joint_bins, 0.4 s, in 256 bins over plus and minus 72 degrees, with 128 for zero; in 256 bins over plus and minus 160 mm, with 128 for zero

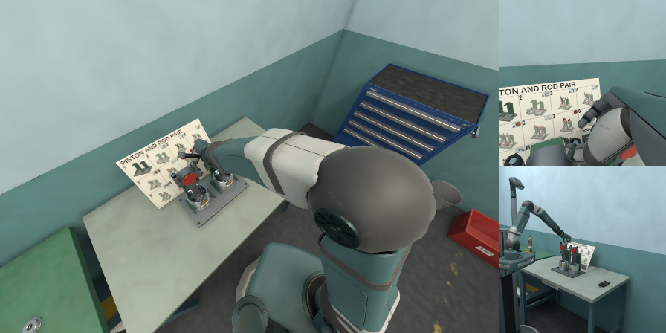R joints -68 20 112 -1 49, 258 580 326, -29 50 -81, 86 51 1, 17, tips 15 25 124, 15 69 126, 6 43 74. Torso joints 701. Base. Head 26 55. Camera 5 205 842, 51 25 -82, 44 -90 0

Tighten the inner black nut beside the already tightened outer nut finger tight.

125 135 106 161 68 43 128 128 128 128 128 128 128 128 128 128 128 128 128 128 128
